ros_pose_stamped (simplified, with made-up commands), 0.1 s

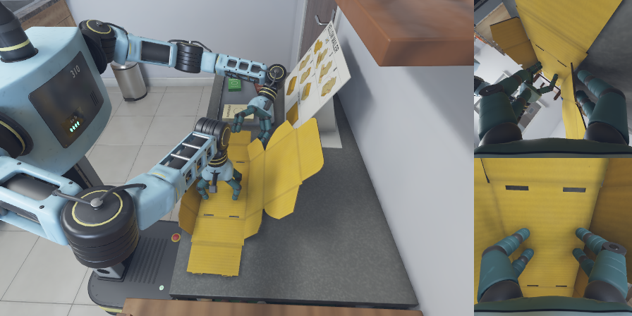R 444 -26 877, 0 0 -100, -100 -5 0, 67, tips 19 -42 131, 19 41 131, -19 41 131, -19 -40 131. L 509 165 927, -37 -77 -51, 80 2 -60, 72, tips 19 44 131, 19 -44 131, -19 -44 131, -19 46 131. Base. Camera 564 -476 1494, -10 69 -72, 99 11 -4
right_pose: {position: {x: 0.4445, y: -0.0256, z: 0.8768}, orientation: {x: -0.725, y: 0.689, z: 0.000, w: 0.001}}
right_gripper: {position: 0.0666}
right_thumb: {thumb_x: 0.0186, thumb_y: -0.0418, thumb_z: 0.1310}
right_index: {index_x: 0.0186, index_y: 0.0411, index_z: 0.1308}
right_middle: {middle_x: -0.0186, middle_y: 0.0406, middle_z: 0.1308}
right_ring: {ring_x: -0.0186, ring_y: -0.0405, ring_z: 0.1309}
left_pose: {position: {x: 0.5089, y: 0.1651, z: 0.9272}, orientation: {x: 0.506, y: 0.708, z: -0.486, w: 0.084}}
left_gripper: {position: 0.0720}
left_thumb: {thumb_x: 0.0186, thumb_y: 0.0442, thumb_z: 0.1308}
left_index: {index_x: 0.0186, index_y: -0.0440, index_z: 0.1311}
left_middle: {middle_x: -0.0186, middle_y: -0.0443, middle_z: 0.1311}
left_ring: {ring_x: -0.0186, ring_y: 0.0463, ring_z: 0.1314}
base: {forward: 0.0000, left: 0.0000, turn_left: 0.000}

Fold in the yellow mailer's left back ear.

right_pose: {position: {x: 0.4442, y: -0.0259, z: 0.8709}, orientation: {x: -0.725, y: 0.689, z: 0.000, w: 0.000}}
right_thumb: {thumb_x: 0.0186, thumb_y: -0.0428, thumb_z: 0.1310}
right_index: {index_x: 0.0186, index_y: 0.0406, index_z: 0.1313}
right_middle: {middle_x: -0.0186, middle_y: 0.0407, middle_z: 0.1308}
right_ring: {ring_x: -0.0186, ring_y: -0.0410, ring_z: 0.1314}
left_pose: {position: {x: 0.4945, y: 0.1497, z: 0.9411}, orientation: {x: 0.494, y: 0.710, z: -0.498, w: 0.068}}
left_gripper: {position: 0.0715}
left_thumb: {thumb_x: 0.0187, thumb_y: 0.0440, thumb_z: 0.1308}
left_index: {index_x: 0.0186, index_y: -0.0436, index_z: 0.1311}
left_middle: {middle_x: -0.0186, middle_y: -0.0442, middle_z: 0.1313}
left_ring: {ring_x: -0.0186, ring_y: 0.0421, ring_z: 0.1314}
